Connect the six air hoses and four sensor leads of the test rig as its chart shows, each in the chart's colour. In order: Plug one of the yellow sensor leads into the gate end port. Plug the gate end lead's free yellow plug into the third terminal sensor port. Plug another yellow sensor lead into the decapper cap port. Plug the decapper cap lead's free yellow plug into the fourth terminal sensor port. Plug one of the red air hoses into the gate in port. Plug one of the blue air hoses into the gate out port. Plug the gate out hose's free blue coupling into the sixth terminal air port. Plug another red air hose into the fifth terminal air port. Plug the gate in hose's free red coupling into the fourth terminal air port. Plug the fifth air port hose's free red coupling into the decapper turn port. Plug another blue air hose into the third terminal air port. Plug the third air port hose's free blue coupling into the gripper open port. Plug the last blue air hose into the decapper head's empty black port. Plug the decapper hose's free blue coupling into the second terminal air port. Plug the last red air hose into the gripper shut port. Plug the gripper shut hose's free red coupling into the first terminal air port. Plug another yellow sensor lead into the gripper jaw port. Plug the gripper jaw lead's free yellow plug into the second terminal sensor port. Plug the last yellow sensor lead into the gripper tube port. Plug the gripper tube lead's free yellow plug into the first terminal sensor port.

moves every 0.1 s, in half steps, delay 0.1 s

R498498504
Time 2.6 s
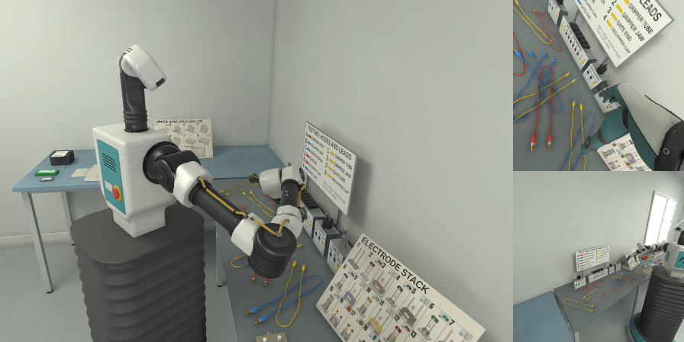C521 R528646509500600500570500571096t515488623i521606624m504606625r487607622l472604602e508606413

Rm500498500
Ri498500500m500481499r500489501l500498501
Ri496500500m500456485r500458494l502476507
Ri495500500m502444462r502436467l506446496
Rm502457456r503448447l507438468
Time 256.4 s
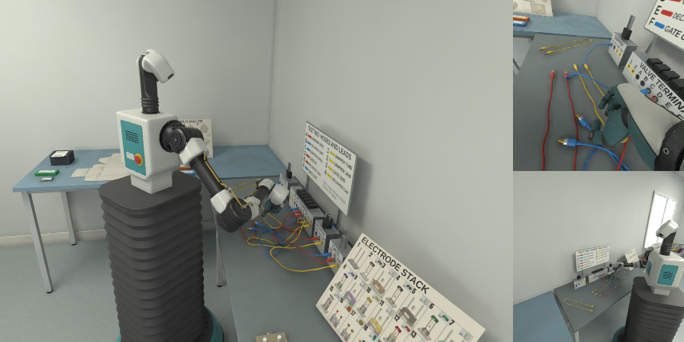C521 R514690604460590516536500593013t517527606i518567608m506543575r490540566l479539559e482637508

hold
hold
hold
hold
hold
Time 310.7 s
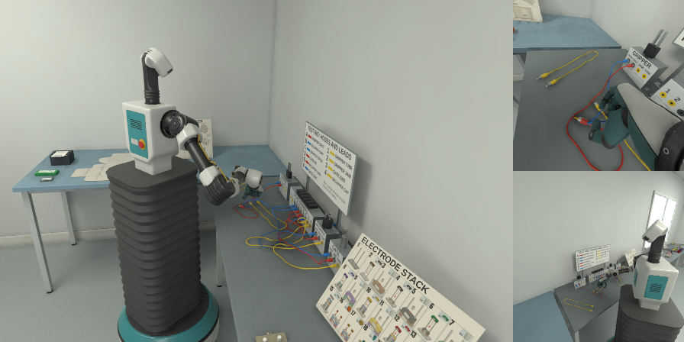C521 R492690649463591520548500588012t517528606i518566608m506543574r490540566l479539560e466630545

hold
hold
hold
hold
hold
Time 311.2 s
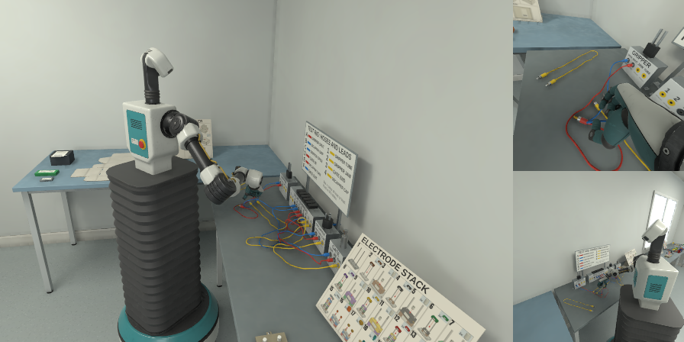C521 R493690647463591521548500588012t517528606i518566608m506543574r490540566l479539560e466630545

hold
R496508504
R492520506
R484536511500502500500
R480544513
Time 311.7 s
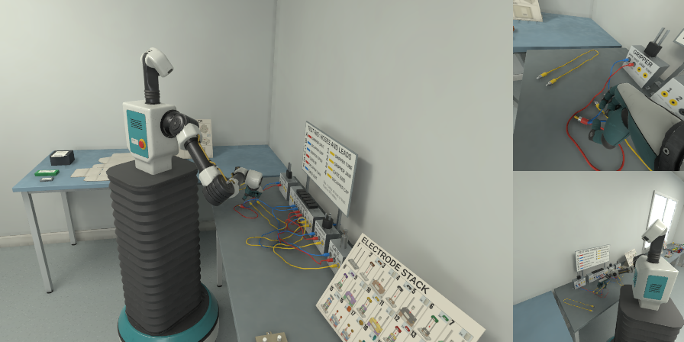C521 R492693648463591521548500588012t517528606i518566608m506543574r490540566l479539560e461637547

R477550515
R480550513500502500500
R484548511
R492542506
R496532504
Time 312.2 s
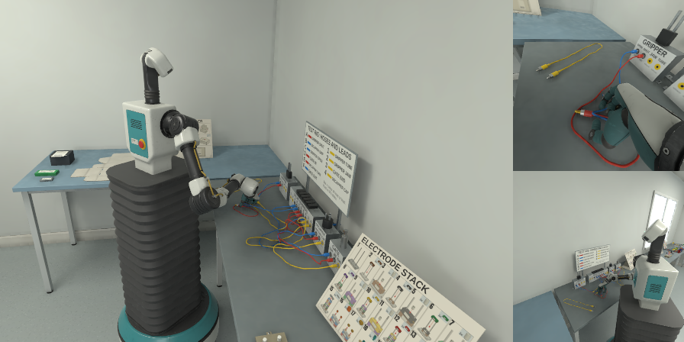C521 R487706651463590521550500587012t517528606i518566608m506543574r490540566l479539560e448650554

R498522502
R498514502
hold
Ri499501502
R500504500
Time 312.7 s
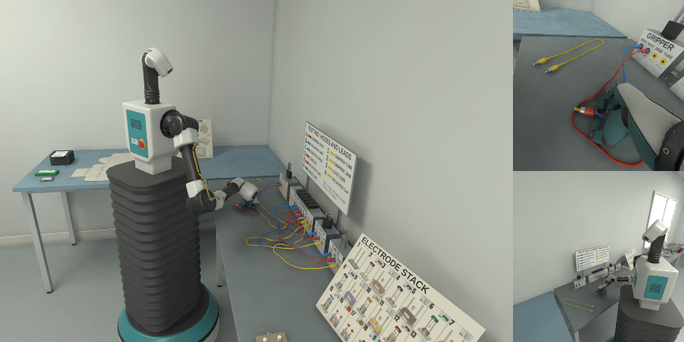C521 R487708651464591522550499587011t517528606i518565606m506543574r490540566l479539560e446652556

Rt500505500i500497502
Ri500497501
Ri500496501
Ri500501501
Rt500502500
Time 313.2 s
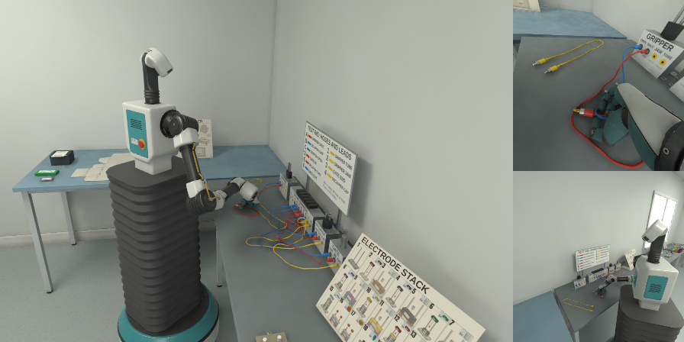C521 R488708651464591522550499587006t518532606i518563607m506543574r490540566l479539560e446652556

Rt500498500i500500501
Rt500502498i500495499m500500499r500501499l500500499
Rt500501500i500497501m500500501r500501500l500501500
Rt500504500i499501501l500501500
Rm500500501l500500501
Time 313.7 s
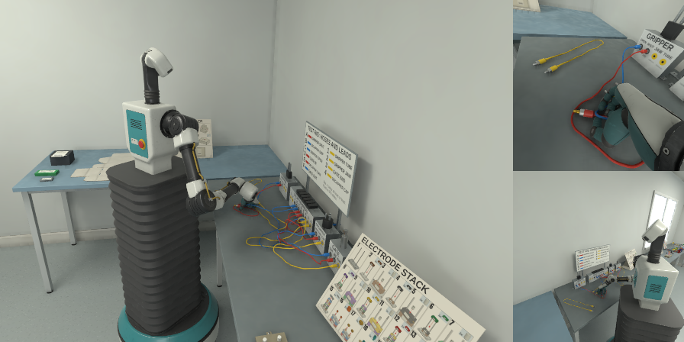C521 R488709651464591522550499587003t518534606i518561606m506543574r490540566l479539559e446652556

R496504498
hold
Rt500501500
Rt500500499i500499501m500500499l500500499
Rt501509495i501491497m500500497r500500498l500500498
